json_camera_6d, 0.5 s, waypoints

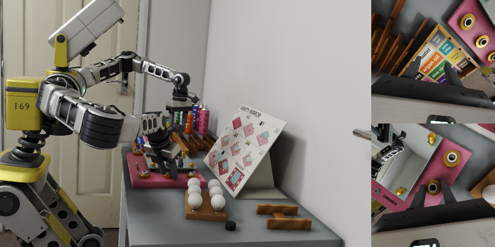R -55 163 1204, 19 81 56, 83 17 -54, 38. L -36 15 1590, -9 98 18, -77 5 -63, 58. Base. Camera 430, 8 -98 -18
{"right": {"position": [-0.055, 0.163, 1.204], "rotation": [0.529, -0.563, 0.635, 0.827, 0.172, -0.536], "gripper": 0.038}, "left": {"position": [-0.036, 0.015, 1.590], "rotation": [0.630, 0.197, -0.751, -0.772, 0.051, -0.634], "gripper": 0.058}, "base": [0.000, 0.000, 0.000]}

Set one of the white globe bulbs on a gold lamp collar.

{"right": {"position": [-0.054, 0.149, 1.201], "rotation": [0.532, -0.552, 0.642, 0.826, 0.173, -0.536], "gripper": 0.058}, "left": {"position": [-0.036, 0.015, 1.590], "rotation": [0.630, 0.197, -0.751, -0.772, 0.051, -0.634], "gripper": 0.058}, "base": [0.000, 0.000, 0.000]}
